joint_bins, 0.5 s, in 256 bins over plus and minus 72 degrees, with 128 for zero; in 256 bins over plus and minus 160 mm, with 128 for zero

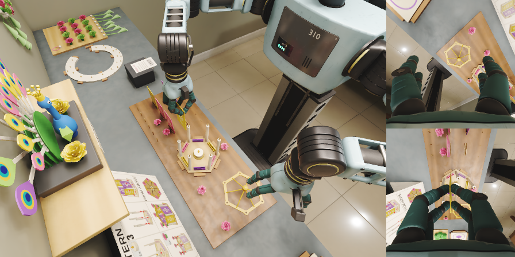R joints 95 23 -87 81 -86 96 59, 514 -71 260, -1 0 -100, -100 1 1, 0, tips 18 -7 130, 19 6 131, -19 7 130, -19 -6 130. L joints 100 68 -93 111 -84 94 1, 442 293 249, 0 0 -100, 74 -67 0, 112, tips 19 66 131, 19 -66 131, -19 -66 131, -19 66 131. Torso joints 734. Base. Camera 709 322 789, -30 -47 -83, -85 53 0

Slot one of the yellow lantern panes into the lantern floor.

126 97 126 83 125 125 114 0 128 128 128 128 128 128 128 128 128 128 128 128 128 128 128 128 128 128 128 255 128 128 128 128 128 128 128 128 128 128 128 128 128 128 128 128
